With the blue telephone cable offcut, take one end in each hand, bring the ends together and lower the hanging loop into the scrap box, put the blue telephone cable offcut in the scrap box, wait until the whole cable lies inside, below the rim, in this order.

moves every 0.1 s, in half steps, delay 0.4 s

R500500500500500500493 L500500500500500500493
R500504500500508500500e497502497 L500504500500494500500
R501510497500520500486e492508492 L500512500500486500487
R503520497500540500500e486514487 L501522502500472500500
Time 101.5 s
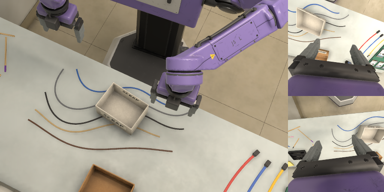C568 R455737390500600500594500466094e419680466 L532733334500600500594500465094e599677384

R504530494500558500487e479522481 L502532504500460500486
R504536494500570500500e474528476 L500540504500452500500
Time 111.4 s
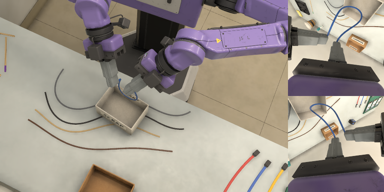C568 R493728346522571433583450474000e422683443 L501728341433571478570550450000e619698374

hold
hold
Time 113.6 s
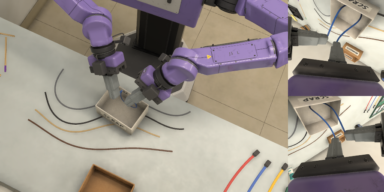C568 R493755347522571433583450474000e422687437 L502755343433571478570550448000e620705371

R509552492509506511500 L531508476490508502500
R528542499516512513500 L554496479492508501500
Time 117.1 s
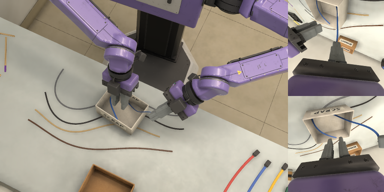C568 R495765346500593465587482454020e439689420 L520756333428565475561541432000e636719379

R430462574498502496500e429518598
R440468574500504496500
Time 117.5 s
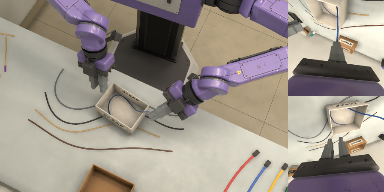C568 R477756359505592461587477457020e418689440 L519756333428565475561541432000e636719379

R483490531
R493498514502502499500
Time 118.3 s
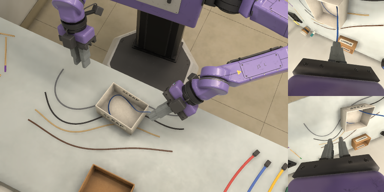C568 R468751372507592461585474455020e409693457 L519756333428565475561541432000e636719379

L439528505493508479500
L430532511492510475500
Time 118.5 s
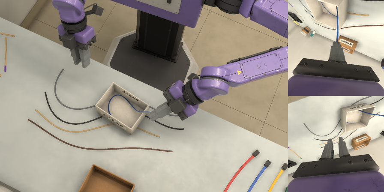C568 R468751372507592461585474454020e409692457 L519756333428565475561540431000e636719379

L429532518491510474500e412456453
L432530525492512475500e411458460
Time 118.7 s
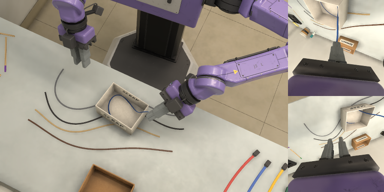C568 R468751372507592461585474454020e409692457 L517757333430567475561538430000e635718377

L433528531492512475500e410462467
L435526537492512477500
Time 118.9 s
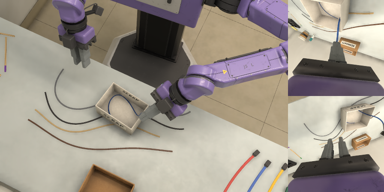C568 R468751372507592461585474454020e409692457 L511759333434571475561532428000e629714373

L438526542494510476500
L439524546495510478500
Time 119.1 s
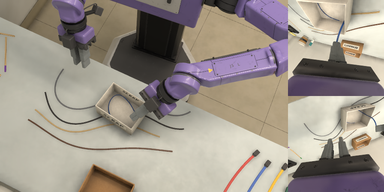C568 R468751372507592461585474454020e409692457 L505762335439575475561525425000e621709369

L442524547495512478500
L450528546493518479500e417486490
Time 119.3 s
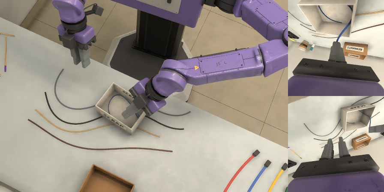C568 R468751372507592461585474454020e409693456 L498766338445580476559517421000e609704365

L461534541491522480500
L484536529487528484500
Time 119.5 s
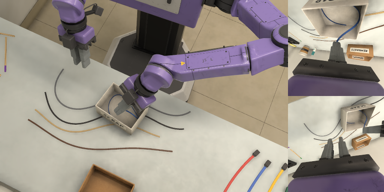C568 R468751372507592461585474454020e409693457 L494767341449583476559513420000e605702364

L503536516484530487500
L518540507483532490500
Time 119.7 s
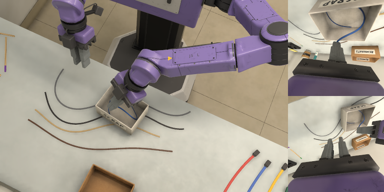C568 R468751372507592461585474454020e409693457 L488769345454585476556508418000e596699364

L523546503483528492500
L514554498490518491500e497522488
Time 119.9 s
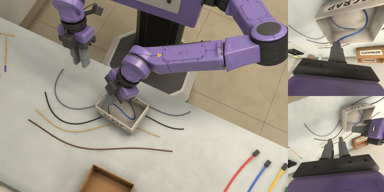C568 R468751372507592461585474454020e409692456 L485773349458588477549500413000e588699363

L502558495496508491500e479524487
L492552492500500491500e470522487
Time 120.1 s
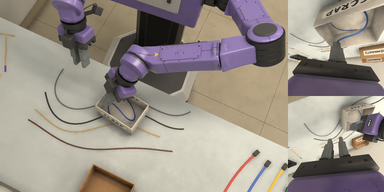C568 R468751372507592461585474454020e409692457 L486777350458588476540494408000e588700362

L490540491501498493500
L493522494
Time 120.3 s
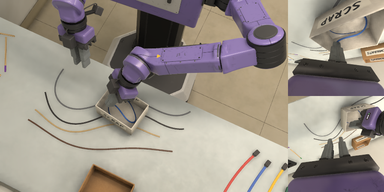C568 R468751372507592461585474454020e409692457 L488780350458588476534490406000e589700362

hold
hold
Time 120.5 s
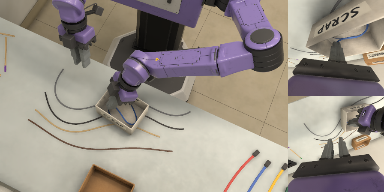C568 R468751372507592461585474454020e409693457 L487786350461589476532488406000e586704360

hold
L500500500500500500520
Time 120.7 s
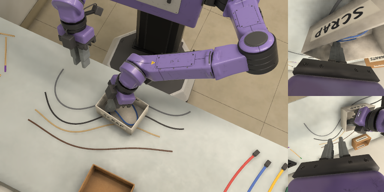C568 R468751372507592461585474454020e409692457 L487789349463590476532488406000e583705359

hold
hold
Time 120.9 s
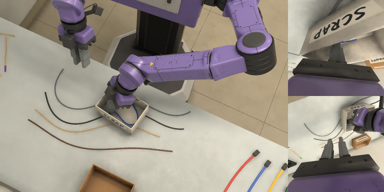C568 R468751372507592461585474454020e409692456 L487789349463590476532488406000e583705359

hold
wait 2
L502498499
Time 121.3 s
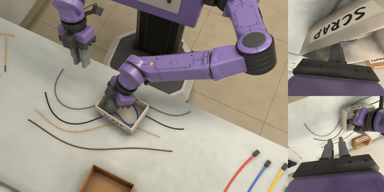C568 R468751372507592461585474454020e409692456 L487789349463590476532488406000e583705359

L515490495
L533478490
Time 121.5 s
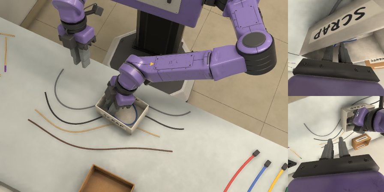C568 R468751372507592461585474454020e409692456 L487789349463590476533488406020e583705359

L553456486
L561436485
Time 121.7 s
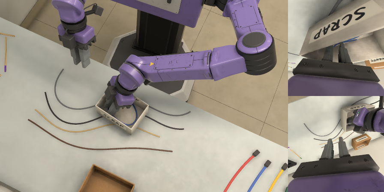C568 R468751372507592461585474454020e409692456 L487789349463590476532488406020e583705359

L554414488e576478524
L541404493502498499500e564478527
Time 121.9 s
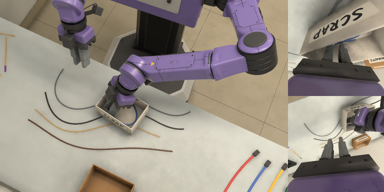C568 R468751372507592461585474454020e409692457 L488788348463590476532488406020e584704360

L534404492506490499500
L534412488513480499500
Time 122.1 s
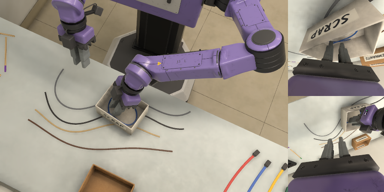C568 R468751372507592461585474454020e409692457 L493784347463590476533488406020e589703360

L539422483514472498500
L545432483517466499500
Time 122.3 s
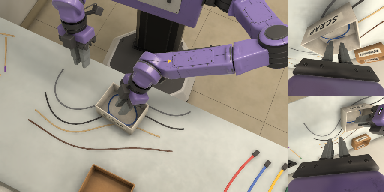C568 R468751372507592461585474454020e409692457 L498775346463590476533488406020e599700364

L559438485516466502500
L573438488516470506500e570502531
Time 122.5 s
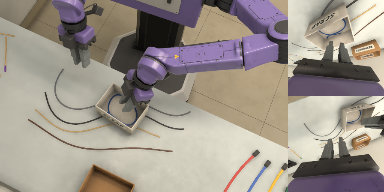C568 R468751372507592461585474454020e409693457 L500768345463590476535490407020e601699365

L582446497512478508500e584516533
L582458504510484509500e584526533
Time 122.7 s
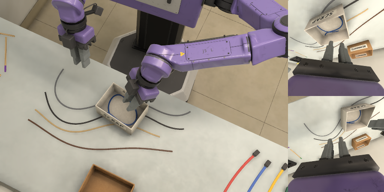C568 R468751372507592461585474454020e409693457 L504762344466591477543494410020e604697367

L569472507508490508500
L551480506507492506500
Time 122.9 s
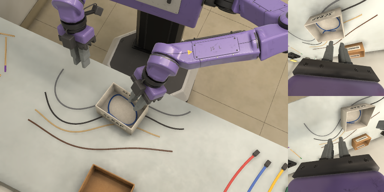C568 R468751372507592461585474454020e409693457 L510755342467592478554500416020e610695372

L528490505
L512496503
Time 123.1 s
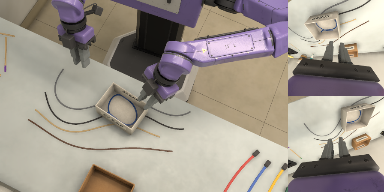C568 R468751372507592461585474454020e409692457 L516752342466592479558503418020e615696373

hold
hold
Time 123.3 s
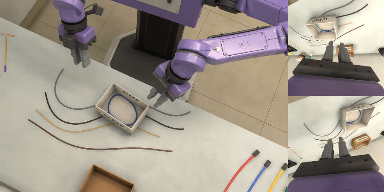C568 R468751372507592461585474454020e409692457 L522749343464591480560507420020e622698376

hold
hold
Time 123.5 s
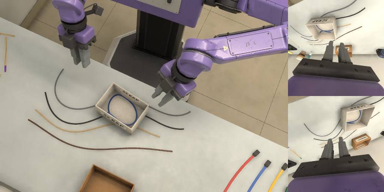C568 R468751372507592461585474454020e409692457 L525748343463591481561508421020e625700378

hold
hold
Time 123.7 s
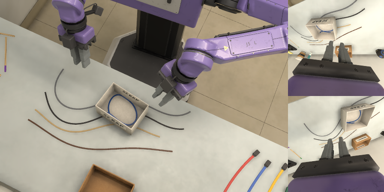C568 R468751372507592461585474454020e409692457 L525748343464591481561508421020e625700378

hold
hold
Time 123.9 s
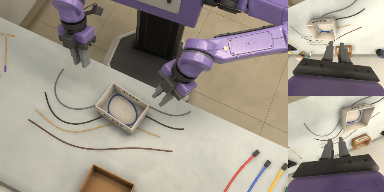C568 R468751372507592461585474454020e409692457 L525748343464591481561508421020e625700378

hold
hold
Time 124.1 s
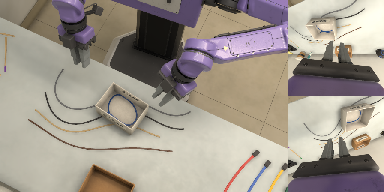C568 R468751372507592461585474454020e409692457 L525748343464591481561508421020e625700378

hold
hold
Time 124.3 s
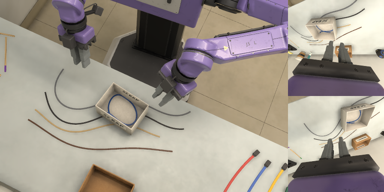C568 R468751372507592461585474454020e409692457 L525748343464591481561508421020e625700378

hold
hold
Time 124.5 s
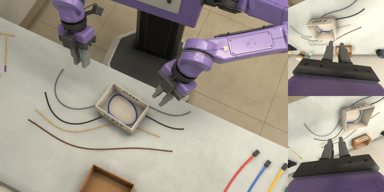C568 R468751372507592461585474454020e409692457 L525748343464591481561508421020e625700378

hold
hold
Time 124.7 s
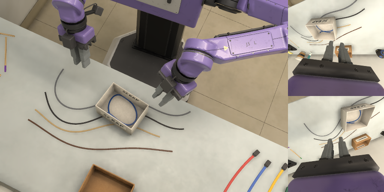C568 R468751372507592461585474454020e409692457 L525748343464591481561508421020e625700378

hold
hold
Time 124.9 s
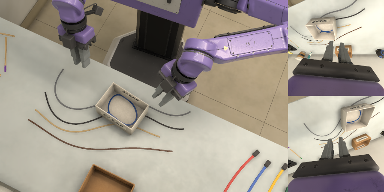C568 R468751372507592461585474454020e409692457 L525748343464591481561508421020e625700378

hold
hold
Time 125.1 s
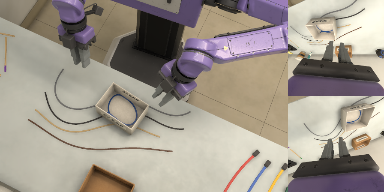C568 R468751372507592461585474454020e409692457 L525748343464591481561508421020e625700378

hold
hold
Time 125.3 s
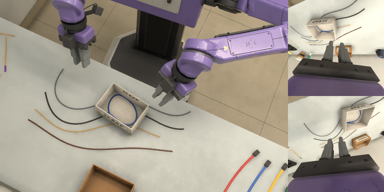C568 R468751372507592461585474454020e409692457 L525748343464591481561508421020e625700378

hold
hold
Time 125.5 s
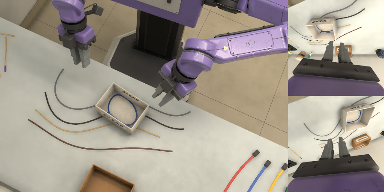C568 R468751372507592461585474454020e409692457 L525748343464591481561508421020e625700378

hold
hold
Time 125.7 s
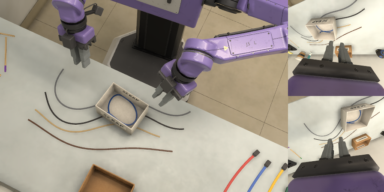C568 R468751372507592461585474454020e409692457 L525748343464591481561508421020e625700378

hold
